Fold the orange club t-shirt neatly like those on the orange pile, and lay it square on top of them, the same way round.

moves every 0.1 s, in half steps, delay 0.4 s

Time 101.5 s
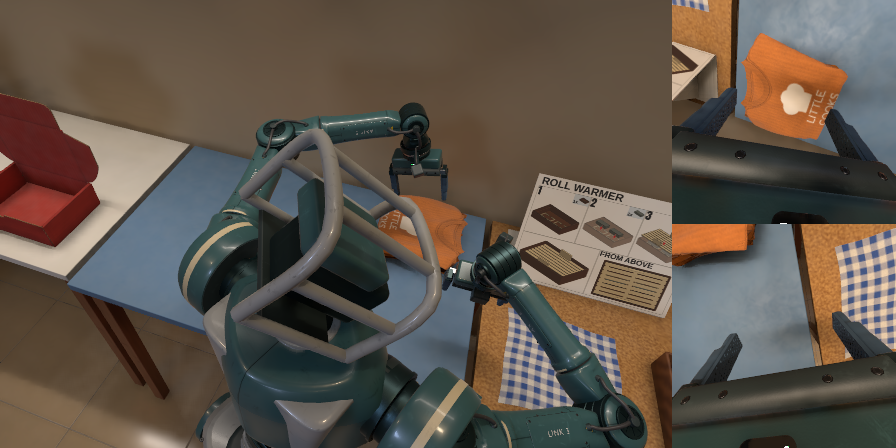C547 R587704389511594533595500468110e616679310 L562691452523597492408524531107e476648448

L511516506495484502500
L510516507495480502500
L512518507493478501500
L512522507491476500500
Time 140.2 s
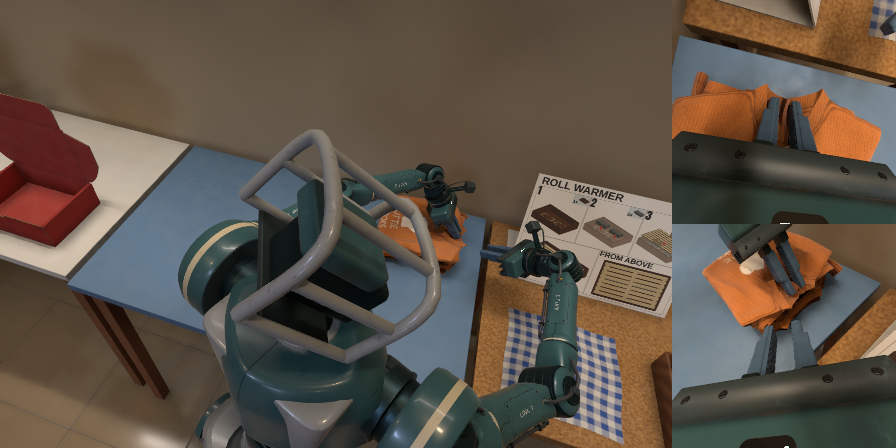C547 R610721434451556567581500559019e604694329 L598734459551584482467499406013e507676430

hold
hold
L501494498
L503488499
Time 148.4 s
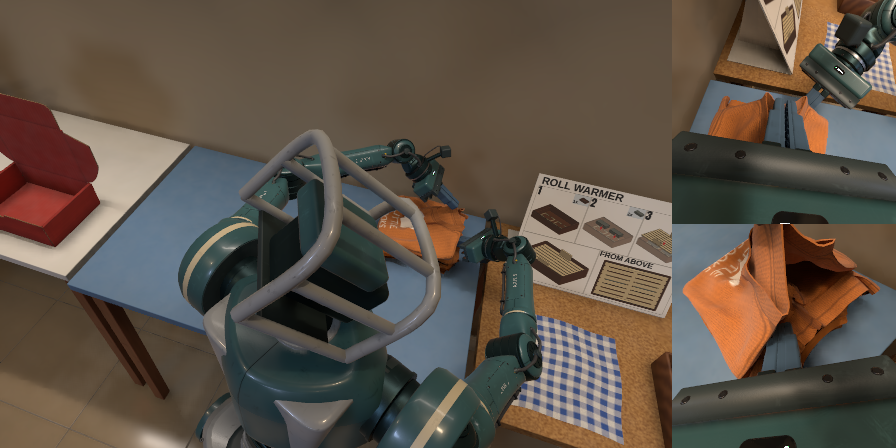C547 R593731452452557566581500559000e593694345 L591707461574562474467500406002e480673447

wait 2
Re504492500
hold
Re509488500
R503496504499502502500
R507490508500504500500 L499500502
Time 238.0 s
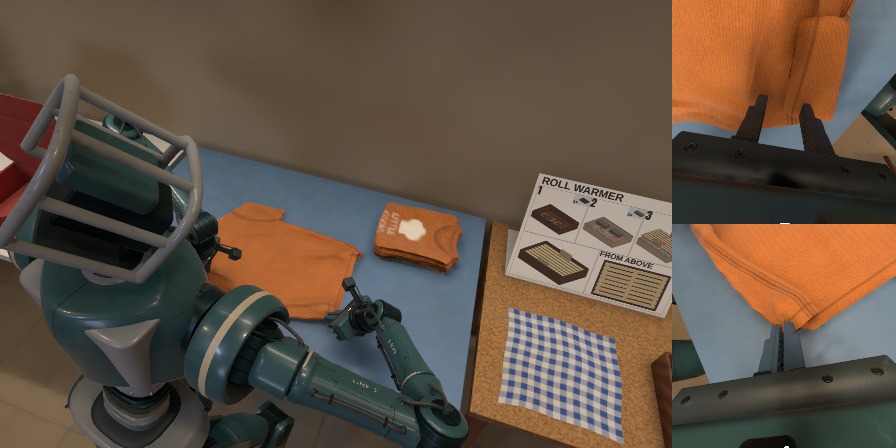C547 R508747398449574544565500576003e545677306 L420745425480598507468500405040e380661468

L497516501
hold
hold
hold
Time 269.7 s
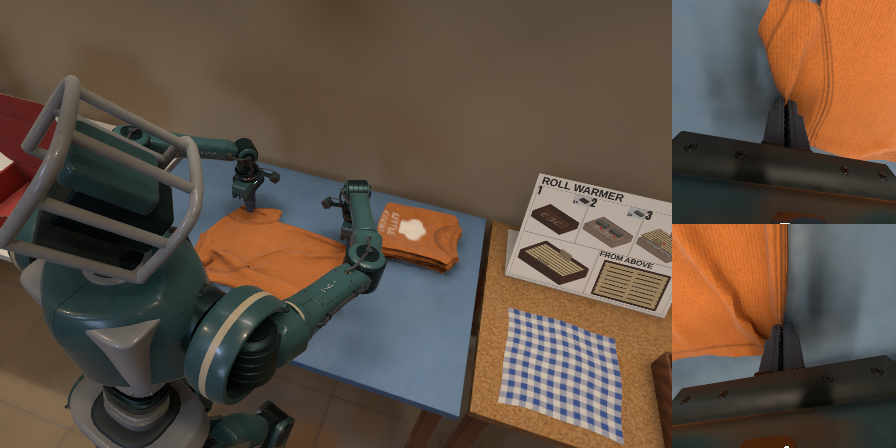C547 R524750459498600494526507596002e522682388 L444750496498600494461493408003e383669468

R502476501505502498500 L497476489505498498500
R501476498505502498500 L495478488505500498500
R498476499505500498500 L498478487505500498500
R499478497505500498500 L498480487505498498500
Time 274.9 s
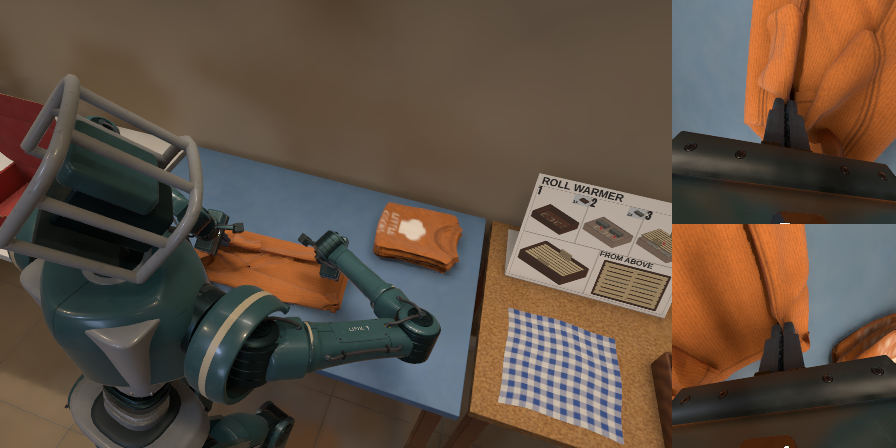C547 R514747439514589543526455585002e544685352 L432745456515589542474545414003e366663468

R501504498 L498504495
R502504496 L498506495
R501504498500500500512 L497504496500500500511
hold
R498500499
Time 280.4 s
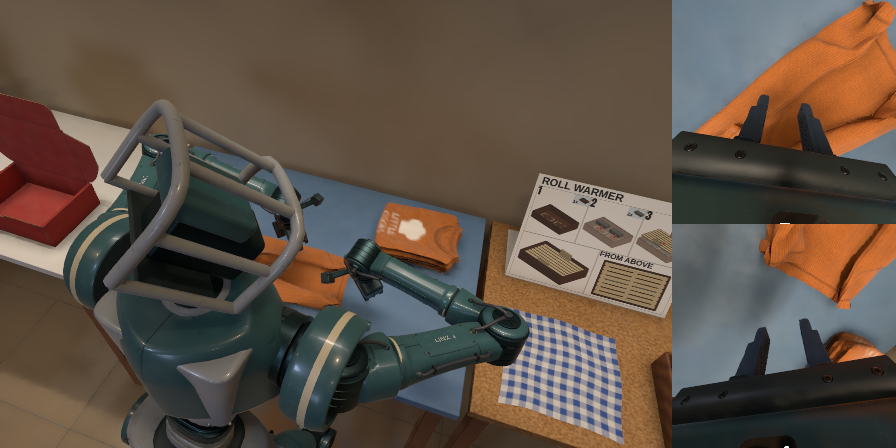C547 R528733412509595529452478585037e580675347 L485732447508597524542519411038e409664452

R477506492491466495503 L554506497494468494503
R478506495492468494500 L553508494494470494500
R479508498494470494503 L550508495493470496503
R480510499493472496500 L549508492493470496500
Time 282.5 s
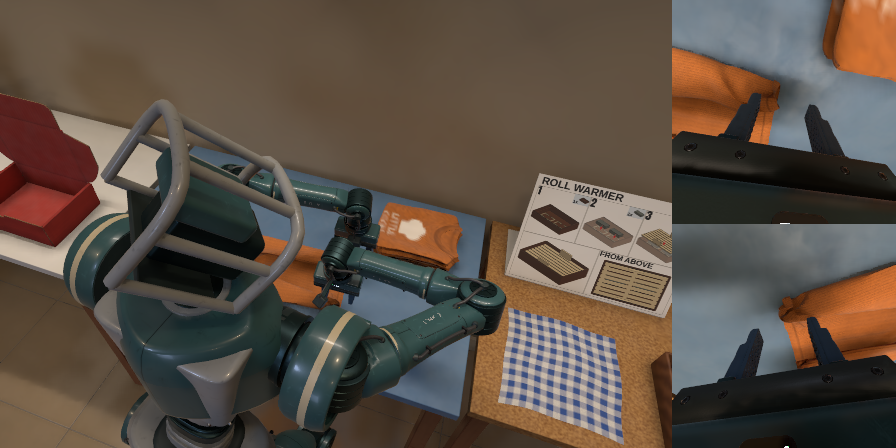C547 R514738408506598517404500529054e574674361 L524738442504599510596499471054e448673439

R503522499501500512490 L493522496496500512494
R500524500499500511500 L492524498498500512500
R498526499500500509497 L493526501499500511497
R497526501 L494528499
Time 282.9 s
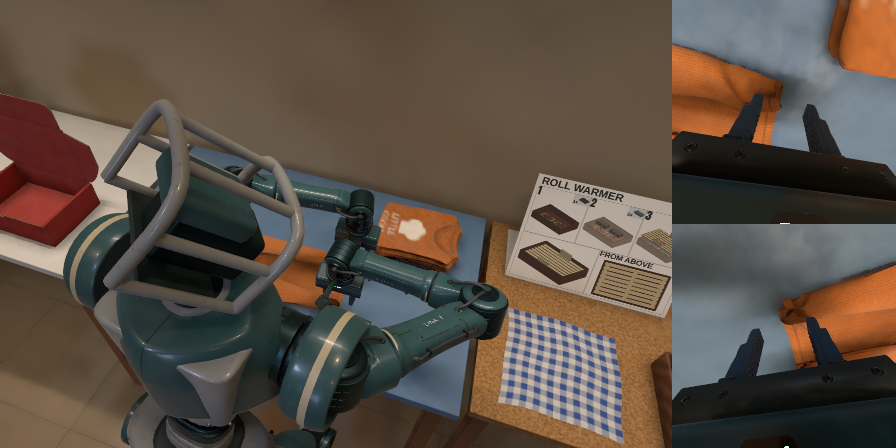C547 R515740409502599517404497529049e575675359 L524740441499600509596504471048e450674438

R497526501 L496528500
R495524502 L497526501
R496518500 L499520502
hold
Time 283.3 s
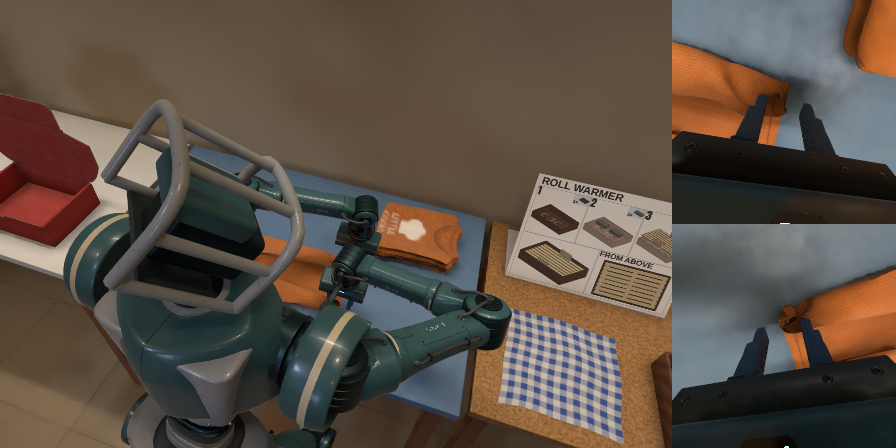C547 R515745408495598517405490529040e576677355 L522745441491599507595511471040e453676435

R500502500500500500497 L500502500500500500497
hold
hold
hold
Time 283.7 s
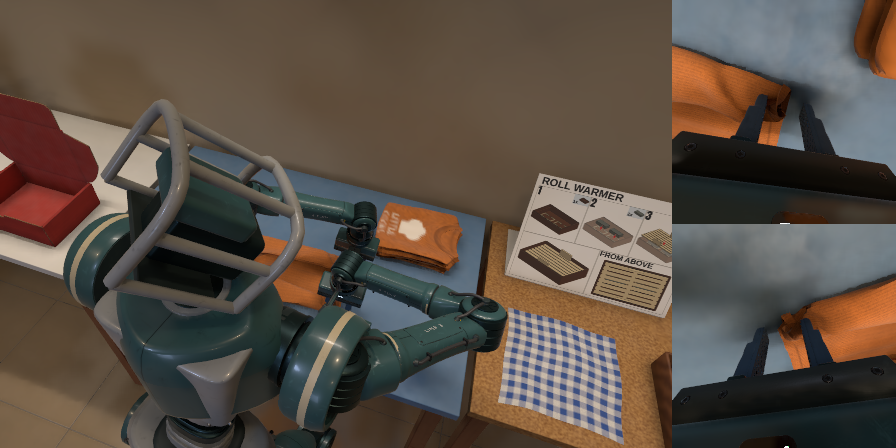C547 R514750409495598517405490529040e576680355 L522750441491599507595511471040e453679434

hold
R500502500 L499502502
R502504501 L499506502
R500506500 L500508500
R500506500 L501506498
L500504500
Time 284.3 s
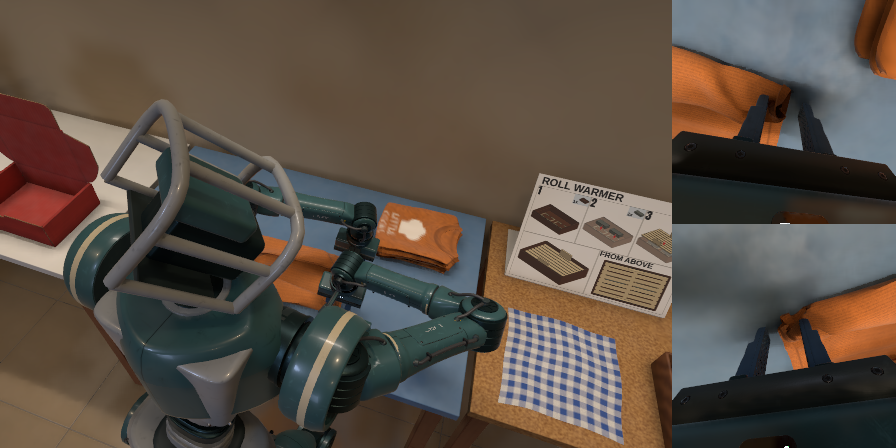C547 R514750409495598517405490529037e575680355 L521750441491599507595511471037e453679434

R500504500
hold
hold
R498502499498500499496 L497502501500500500496
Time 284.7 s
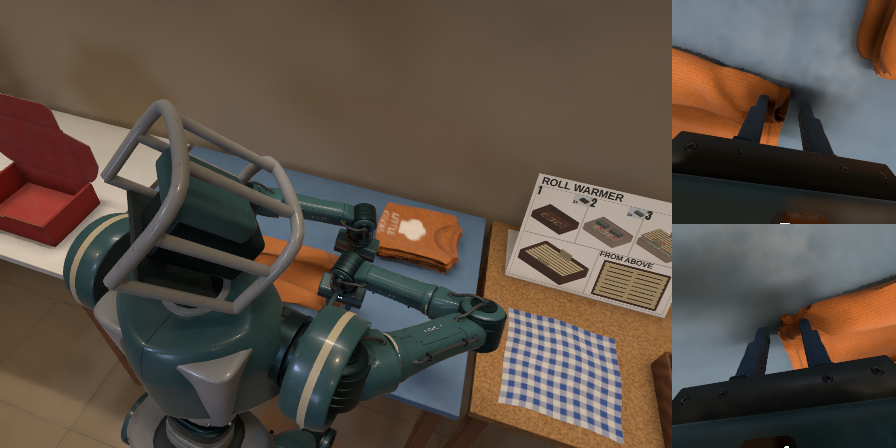C547 R514751409495598517405490529037e575681355 L521751441491599507595511471037e454679434

R497502501498500499491 L496502503500500500491
R496502503e498494508 L495502502
R496504503500500500496 L495502502500500500495
R495504502
R496504500500500500495 L496502503498500499496
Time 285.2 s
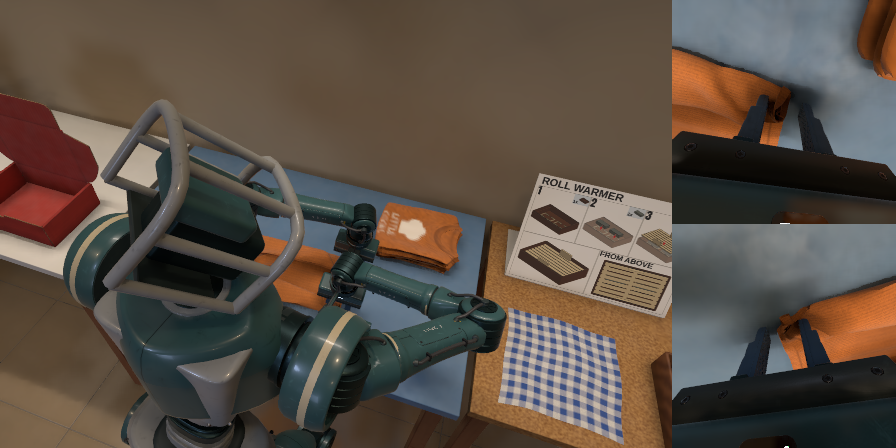C547 R514751409495598517405490529033e575681356 L521751441491599507595511471037e453679434

R496504500 L495502502
R497504501498500499495 L495502502500500500495
R495504502
R496504503500500500496 L496504503500500500496
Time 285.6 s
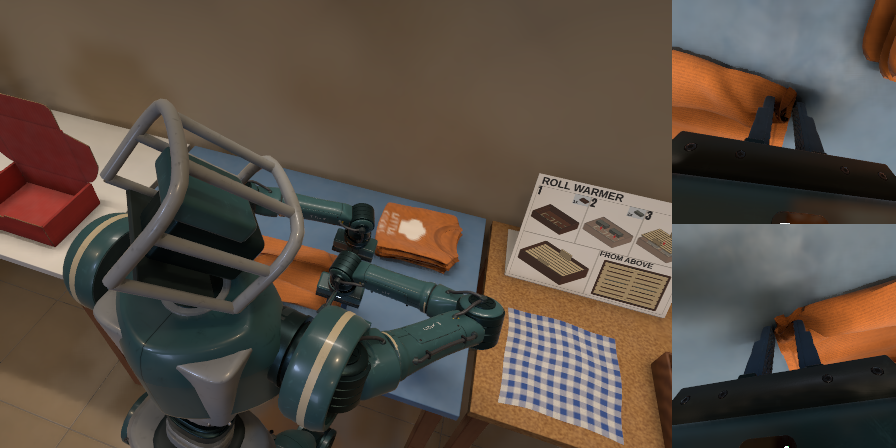C547 R513751409495598517405490529024e575680357 L520752441491599507595511471024e452679434

R497504501 L495504502
R497504501500500500496 L495502502500498500496
R496504500 L495502502
R495504502498500499496 L496504503500500500497
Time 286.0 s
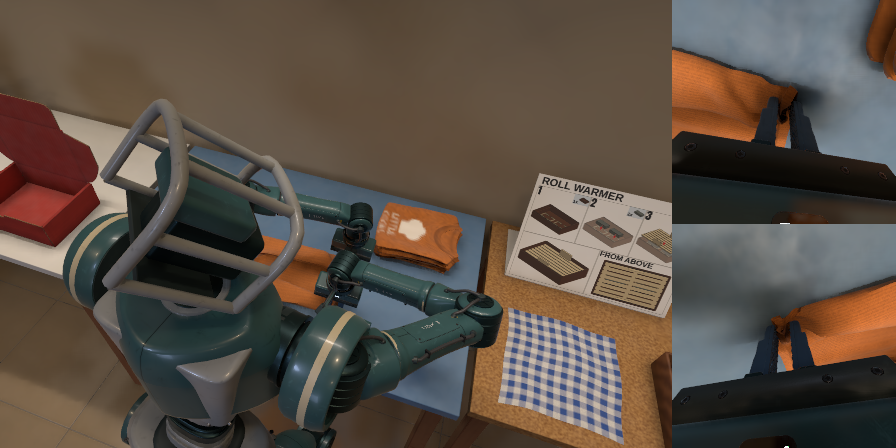C547 R512751409495598516405490529015e574680358 L519751442491599507595511470016e451679435

L496504503
L496504503
hold
hold
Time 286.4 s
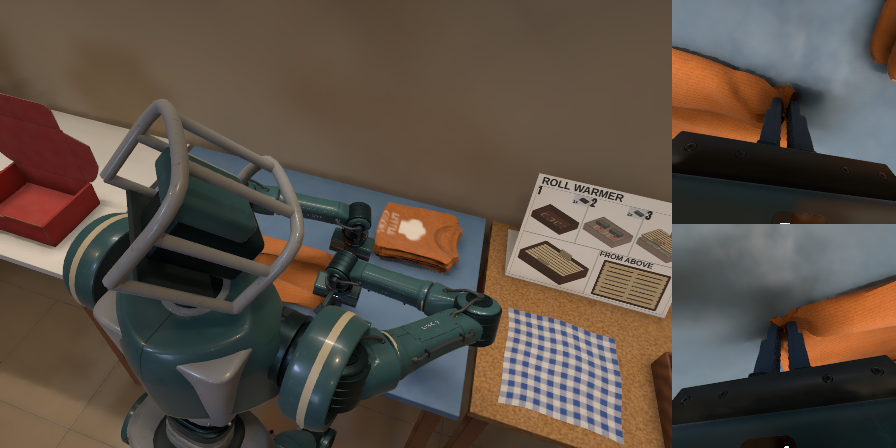C547 R511751410495598517405490529010e574681358 L518751442491599507595511471008e450679436

L497502501500500500490
hold
L499504502
hold
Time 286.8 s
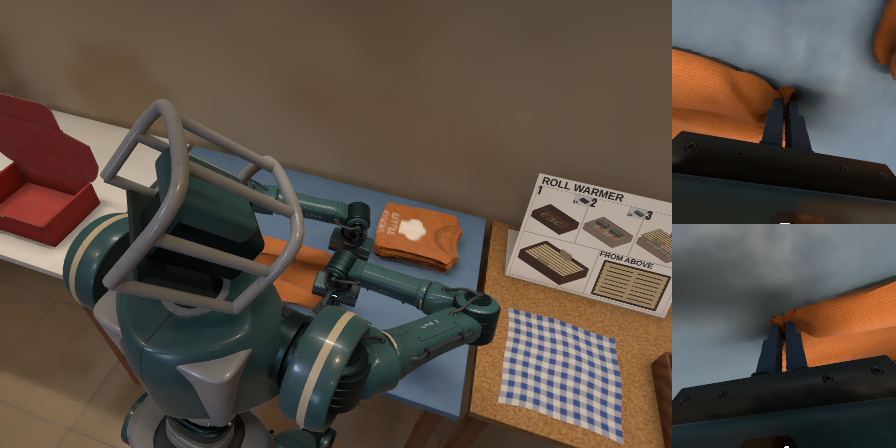C547 R510750410495598516405490529006e573681359 L518751442491599507595510471005e450679436

hold
hold
hold
hold
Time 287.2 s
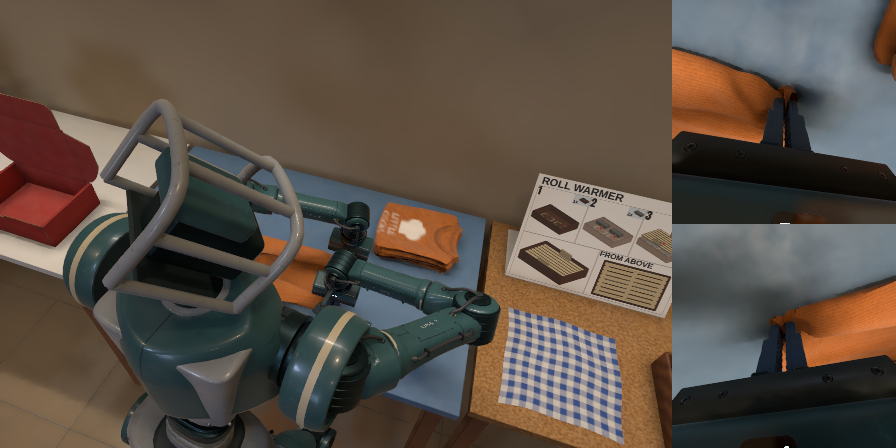C547 R510750410495599516405490529006e573681359 L518751442491599507595510471004e449679437

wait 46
R497496501 L497492501
R495484502503500499500 L494482503503500499500
R490474502503500499490 L493474505
R489470503 L491470504
R487466502501500498500 L488464505501500498500
R486464504 L486462504
R484460505499500497500 L484460505
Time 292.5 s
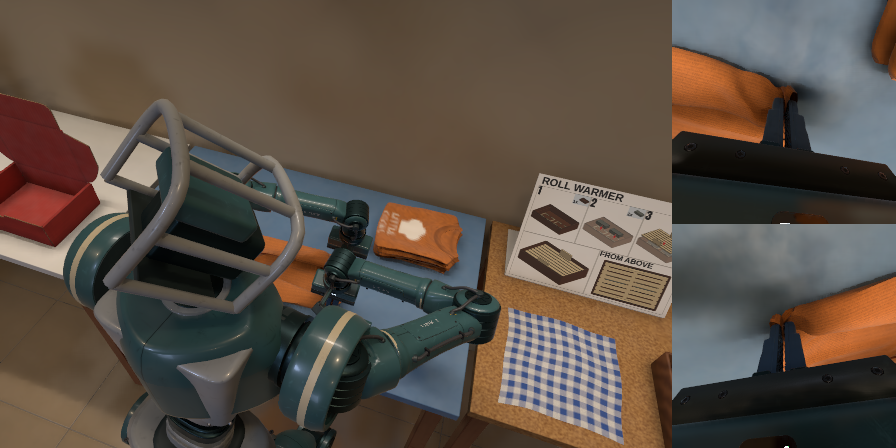C547 R510748410495598517405490529004e573680359 L517749443492599508595510471004e448678438

R481458506499500497500 L483458507499500497500
R478460507499500497500 L478458507
R477460508499500497500 L476460507499500497500
R477460508499500497500 L476460507497500496500
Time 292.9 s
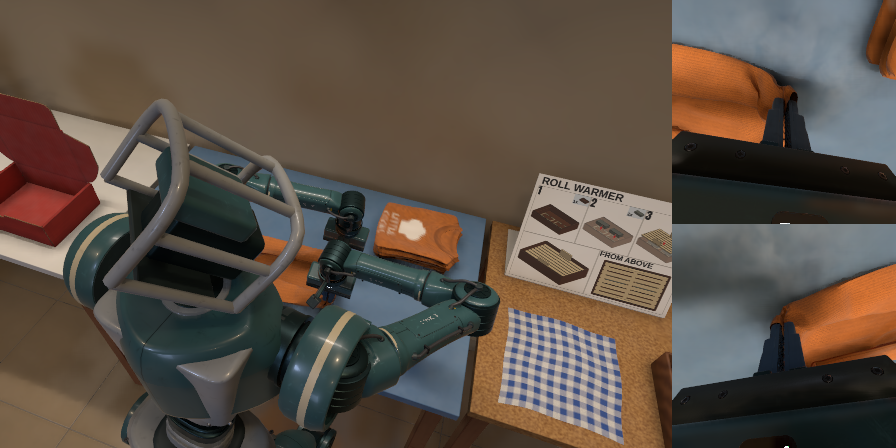C547 R507741411496598518405491529003e573677362 L514741443493599509595510471004e445674441

R476462507499500497500 L476462507
R476464507497500496500 L475462509497500496500
R476464507498500495500 L473464508
R475466509498500495500 L473466508498500495500
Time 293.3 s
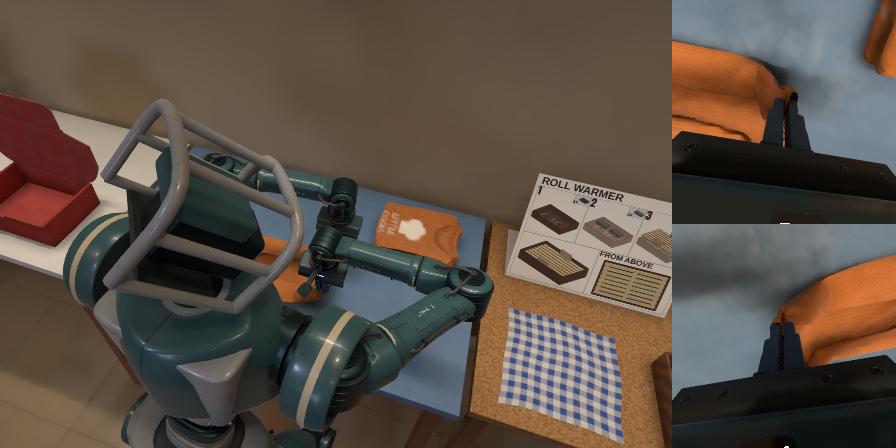C547 R502732412498598517405493529003e570673367 L510733445495600508595507471004e439670445

R475470509498500495500 L476468507
R476474507498500495500 L476472507497500496500
R478476507 L478476507499500497500
R478478507499500497500 L478480507499500497500
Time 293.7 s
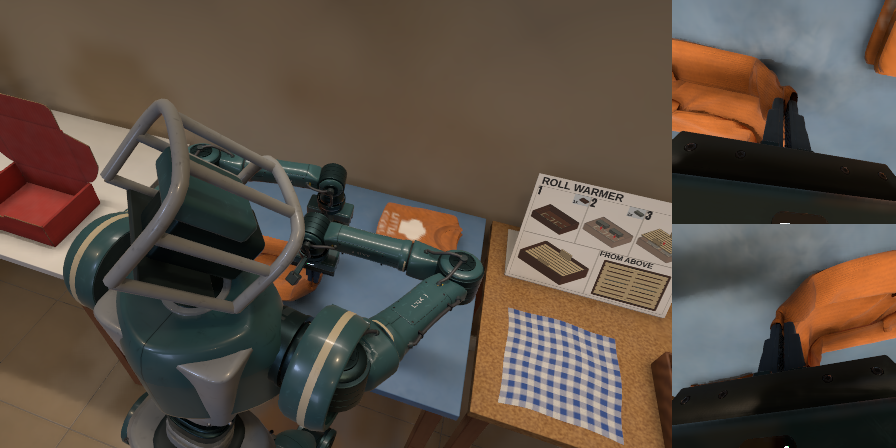C547 R497724414501599516404496529003e566669374 L504725447497600507596504471004e432666448

R484482505499500497500 L484482505499500497500
R489490503 L489490503
hold
hold
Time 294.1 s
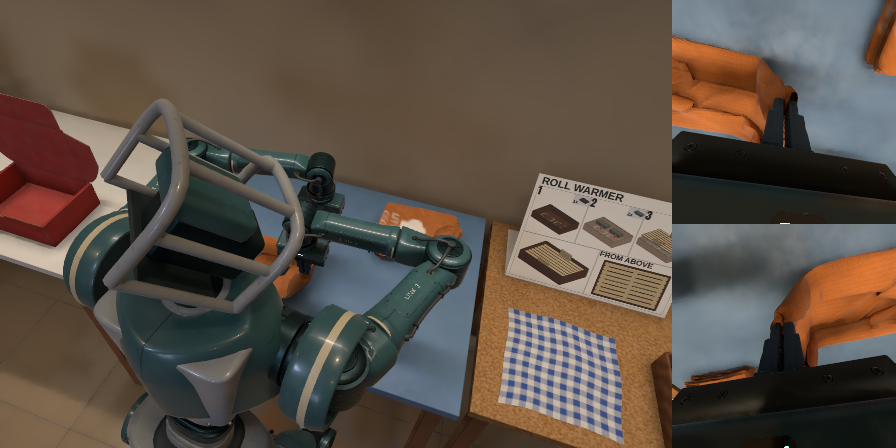C547 R492718415504599515404499529003e560665380 L499719448501600506596501471004e425664450

hold
hold
hold
hold
B499504500
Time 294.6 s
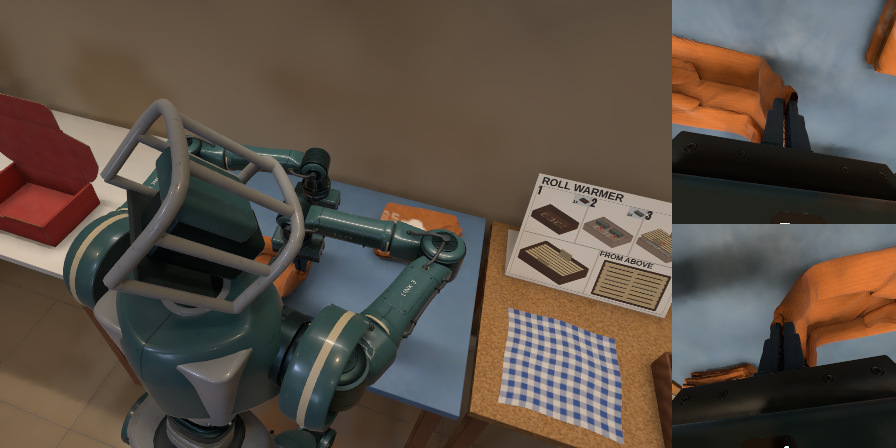C547 R490716416505599515404500529003e558664382 L497717449501600505596500471004e422663451

B498510500
B498516500
B497520500
B496524500
B495528501
B495532501
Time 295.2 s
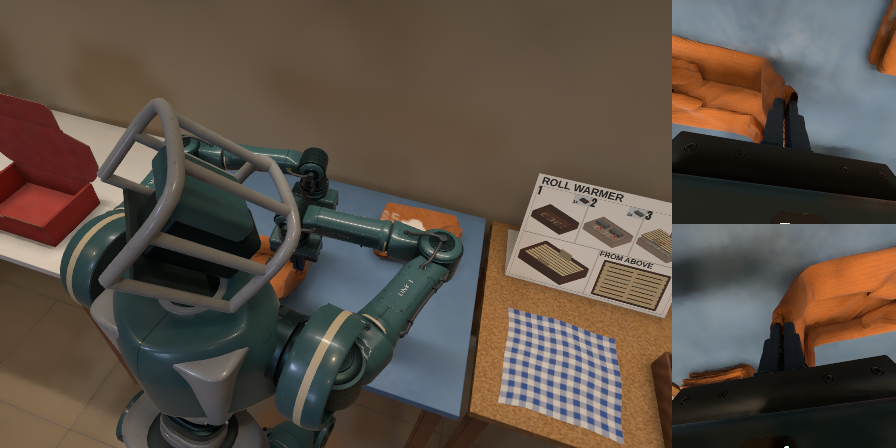C547 R487716417505599515404500529003e556664382 L495717449501600505596500471004e420663451

B494534500
B494536500
B494537500
B494538500
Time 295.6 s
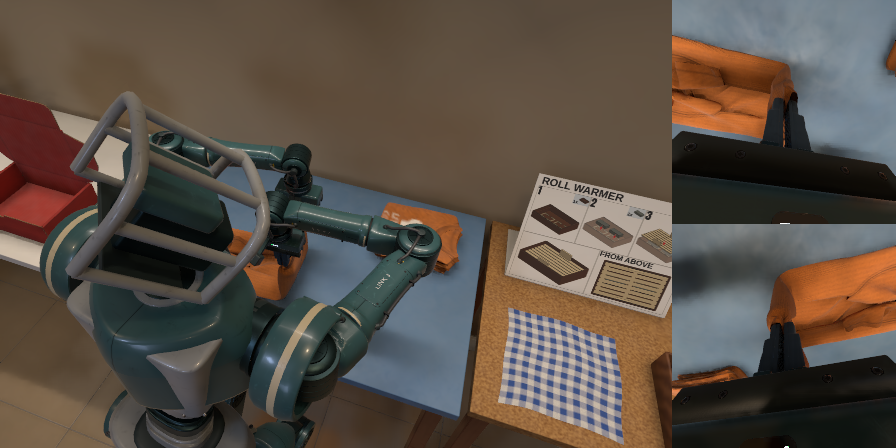C547 R477716420505599515404500529003e546664386 L485717453501600505596500471004e411663454

B494538500
B494537501
B494535501
B494533500
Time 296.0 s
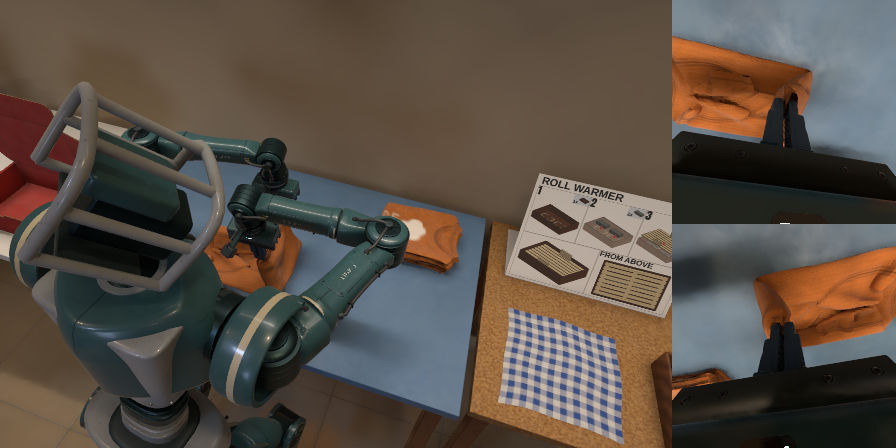C547 R462716425505599515404500529003e532664390 L470717458501600505596500471004e396663459

B495530500
B496526500
B497522500
B497518500
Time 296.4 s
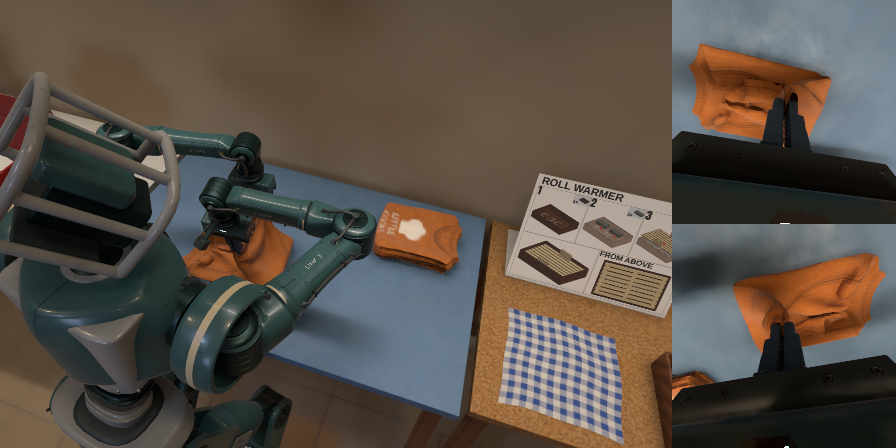C547 R447716430505599515404500529003e517664395 L454717463502600505596500471004e381663464

B498513500
B499508500
hold
hold
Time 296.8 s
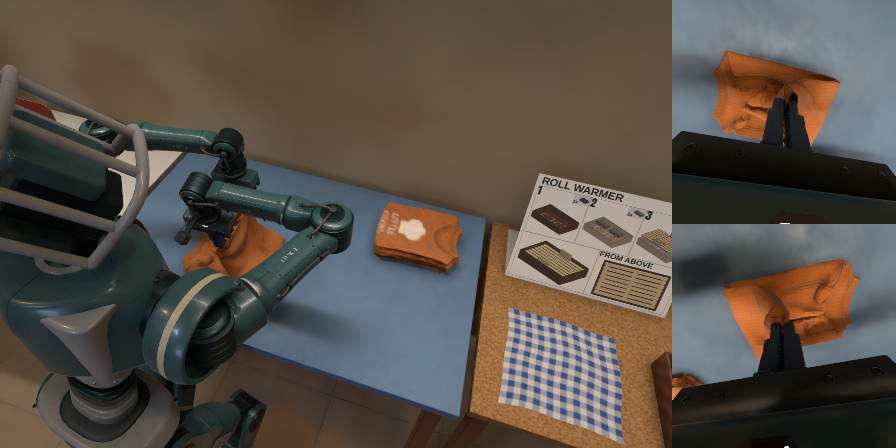C547 R437716433505599515404500529003e506664399 L444717466502600505596500471004e370663467

hold
hold
hold
R492504502499500497500 L492504502499500497500
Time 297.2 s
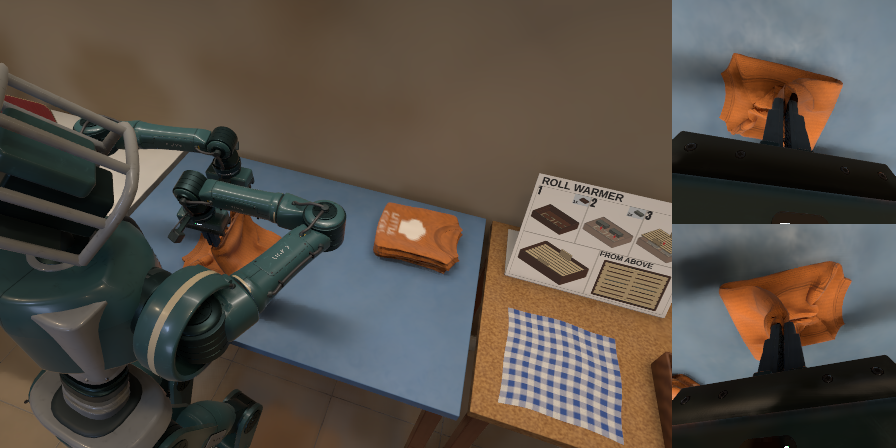C547 R434716434505599515404500529003e502664400 L442717467501600505596500471004e366663469

R485510503500500496500 L485510503498500495500
R479514505498500495500 L479516505498500492500
R477518506499500493500 L478518507498500492500
R474520507498500492500 L477518506496500491500
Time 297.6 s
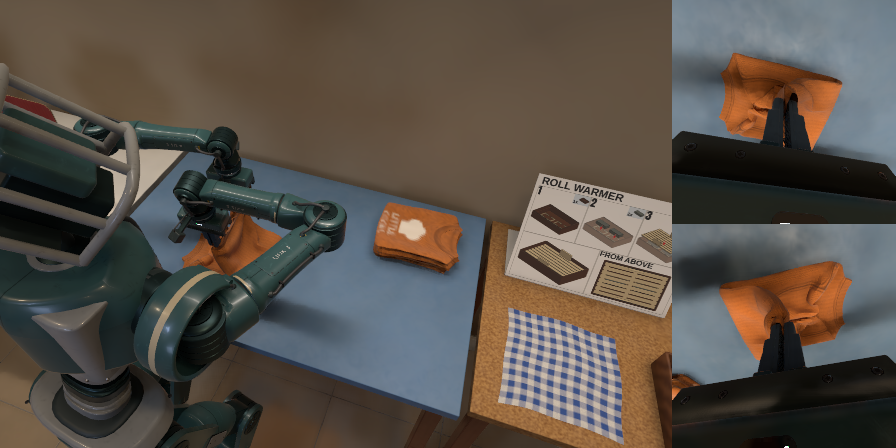C547 R434717434505599515404500529003e502664400 L442717467502600505596500471004e366663469

R472522506498500492500 L474522507497500489500
R474524507498500492500 L473524508497502489500
R474526507498500490500 L474526507495502488500
R472528506498500490500 L474528507495500488500
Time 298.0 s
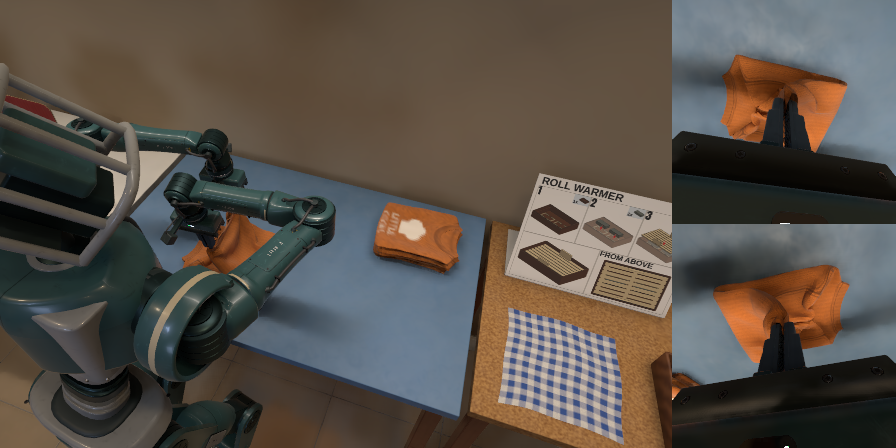C547 R429720435510599514404505529003e497664404 L437721468507600504596494471004e359665470

R472528506498500490500 L474530507496500486500
R474530507498500490500 L477530506498500487500
R477530506498500490500 L479530505498500487500
R479530505498500490500 L481530506498500487500
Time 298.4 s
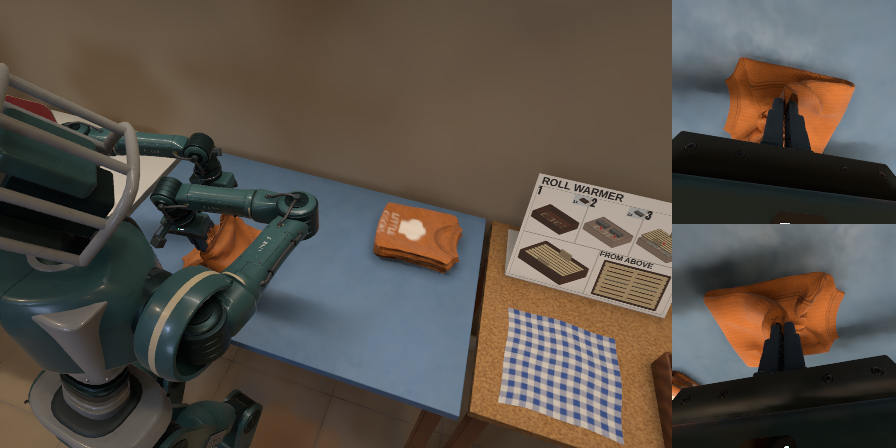C547 R424725436516598512405512529003e488666409 L432726469515599500595485471004e350669470

R481530506498500490500 L481530506496500486500
R482528504498500490500 L484528505497500489500
R485526503499498493500 L486526504497500489500
R487524502499498493500 L487524502498500490500
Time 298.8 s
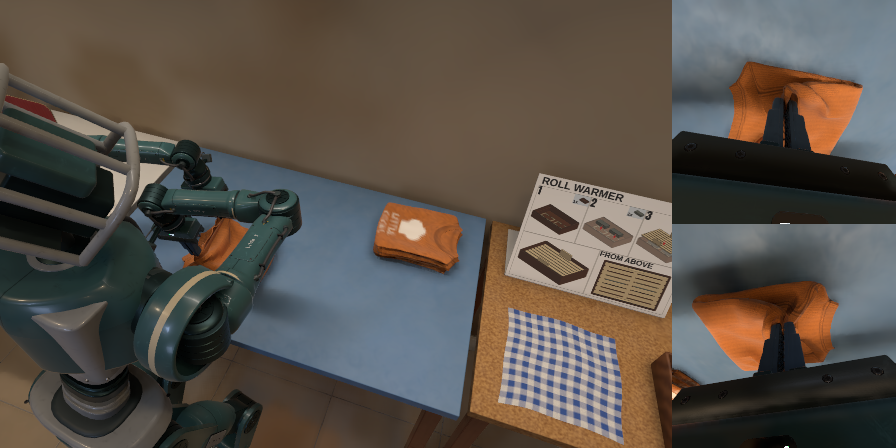C547 R418731438524597511406520529003e479668413 L427732470524597498593476472004e340673469

R489520503498500495500 L490520502499500493500
L495510502
R498504499 L497504501498500499500
hold
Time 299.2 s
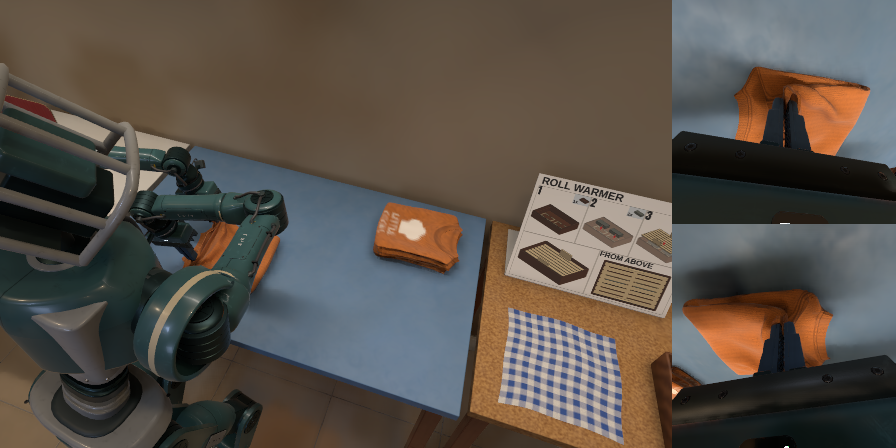C547 R415737439530595510408526528003e471671415 L423738471532595496591468472004e332677466

R500500500 L500500500
hold
R497500501 L500502500
R493504501 L495504504502498501500
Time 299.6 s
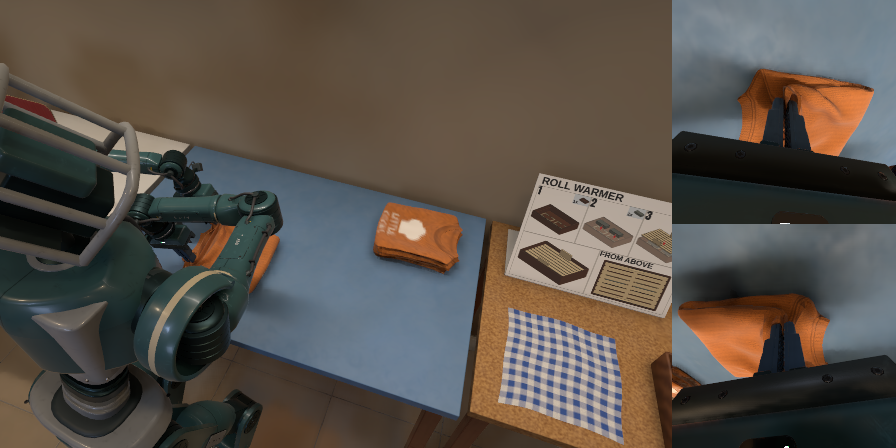C547 R414740439531594509408528528003e468672416 L422740471534594495590466472004e330679465

R488508501501500503500 L492508507
R487510502 L489510508504500502500
R487510502501500503500 L489512508504500505500
R488512501501500503500 L492514507504500505500
R491514500503500504500 L495516504504498505500
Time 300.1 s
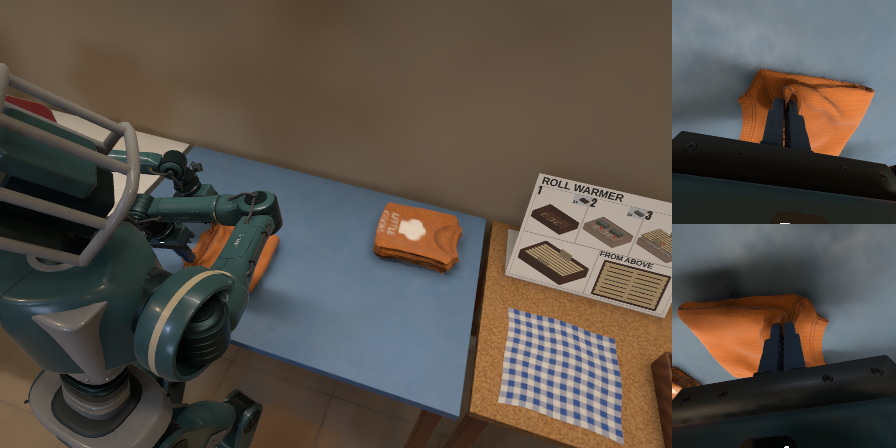C547 R413740439531595509408528528003e467672416 L422741472534594496590466473004e329679465

R494516499 L497516505504498505500
R496516498501500503500 L498514504504500505500
R496514498 L498514504503500504500
R498510499499500502500 L499512502503500504500
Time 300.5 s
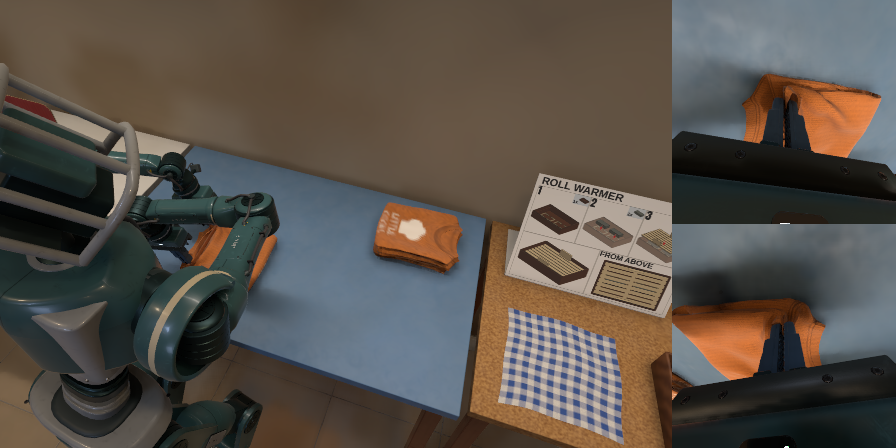C547 R411742439529595510408526528003e466674416 L420743473532595498591469472004e329679465

hold
hold
hold
R496500500501500503510 L497498501501498503510
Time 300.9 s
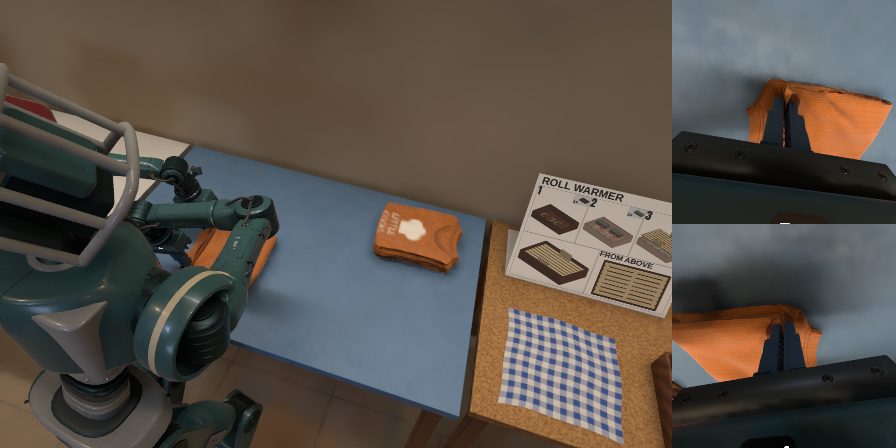C547 R410745439528595511407524528003e465675416 L419746474529596501592473472004e330680465

R493500501503500504516 L494498503502498505516
R492498502501500503500 L492500502502500505500
R492498502499500502509 L492500502501500503508
R492498502 L492498502
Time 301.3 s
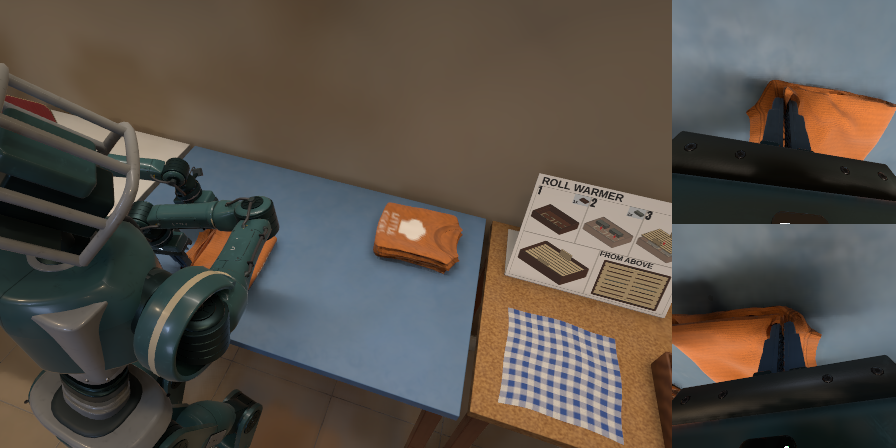C547 R409746439527596511407523528003e465676416 L419747474527596502592474472004e331680465

R492496502500500500504 L492496502500500500504
R489494503 L489494503
R486492504500500500506 L487492507500500500506
R484488505 L485488508
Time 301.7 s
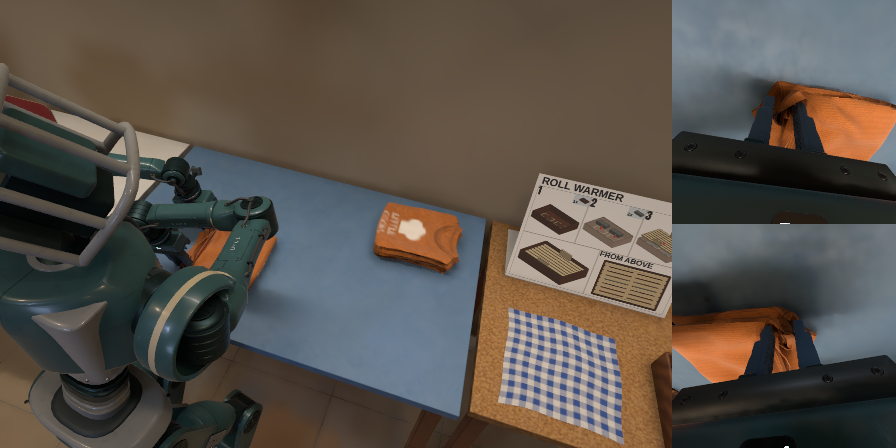C547 R408746440525596511407521528024e465676416 L418747475525597503593477472024e331680465

R486484506500500500506 L486484506500500500506
R488478505 L489480503
R492474502500500500504 L492476502500500500504
R497476501 L496478503
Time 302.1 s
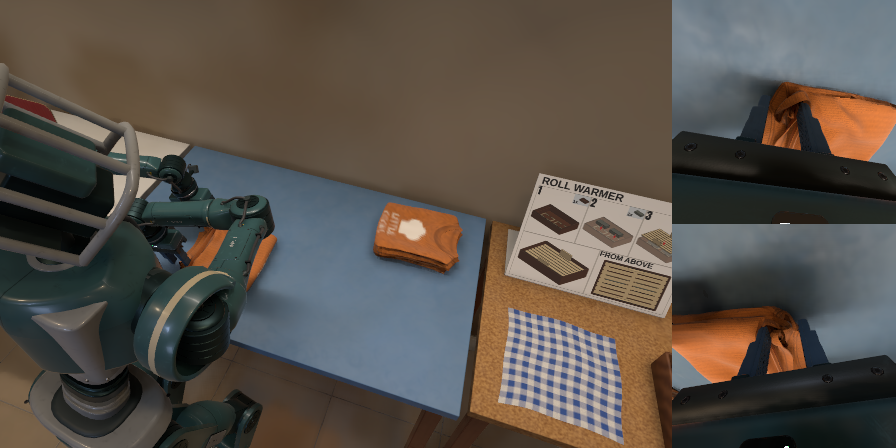C547 R405744440525596511406521528034e463676416 L415745476525597503593477472034e329679465

R502482501 L500482500e501486503
R502490501 L503490499
hold
L500500500
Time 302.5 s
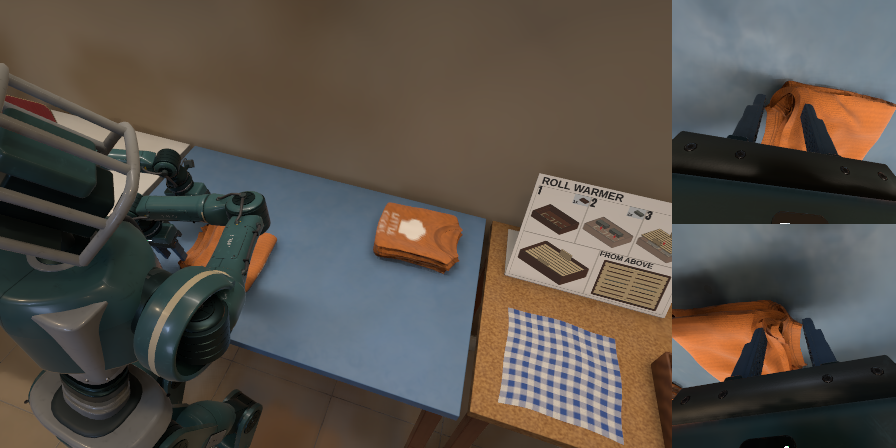C547 R403739441525596511406521528044e461673417 L413741477525597503593477472044e326677465

hold
R501502498 L500500500500500500503
R504506497500502500500 L500506500
R506512497498502499500 L502512501498498499503
R508518498496504498500 L503518499499496497500
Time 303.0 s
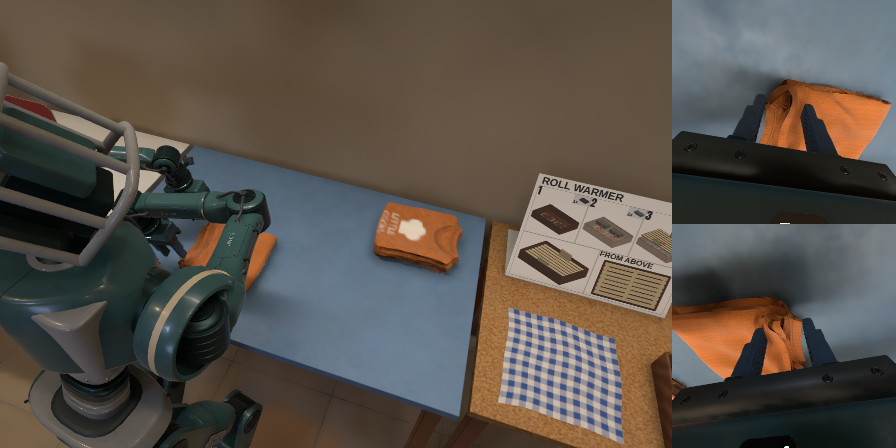C547 R403738441525596511406521528044e461672417 L413739476525597503593477472044e326675465

R506522497496504498500 L503520499499496497500
R505524496496504498500e495522497 L501522498
R502524496496504498500 L500522500498498499500
R503524499 L500524500
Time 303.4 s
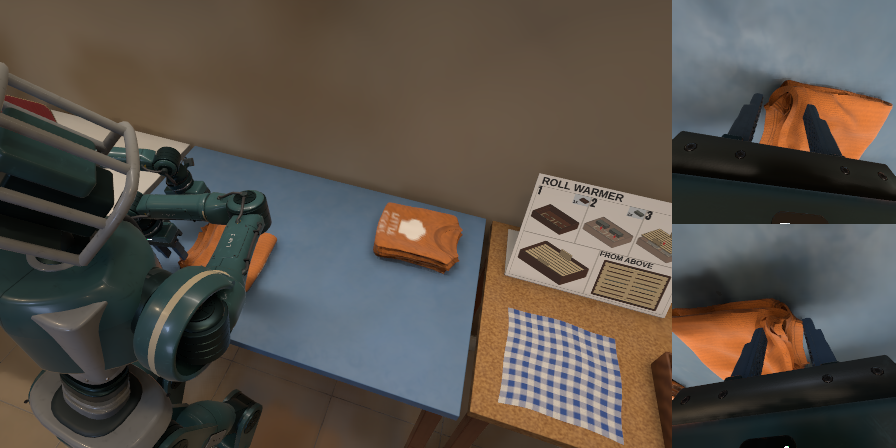C547 R404739441526596510407522529044e461673417 L413741477525597502593477473050e326676465

R500522500 L500522500500500500503
R500520500 L500518500500500500500
R500516500 L500514500
R500510500 L500510500
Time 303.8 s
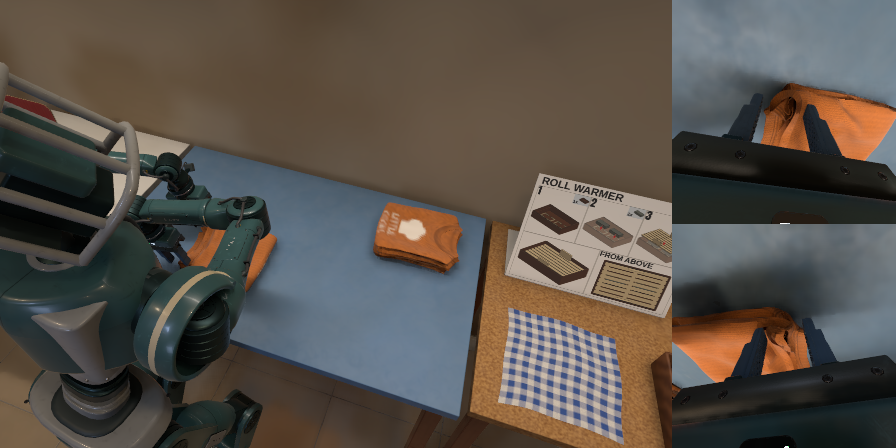C547 R405744440527596507408524532044e461676416 L414745476526597502594475475050e326678465

hold
hold
hold
R502502501500500500497 L503502499500500500495
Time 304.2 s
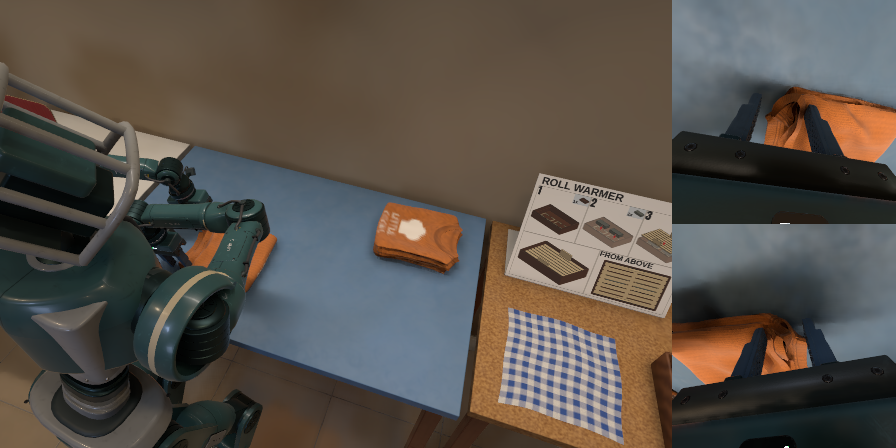C547 R405748440527596507408524532044e460678416 L414749476526597502594475475053e327680464

R503504499 L504504500500500500491
R505506498500500500496 L505506498
R505506498 L504506497500500500497
R503506499 L504504497
L503502499
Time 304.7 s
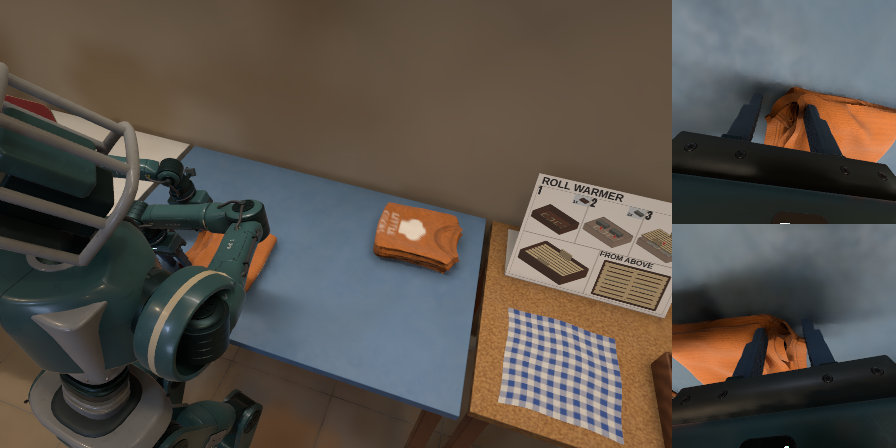C547 R405749440527596507408524532041e460679416 L414749476526597502594475475046e327680464

R500502500
hold
hold
L500502500
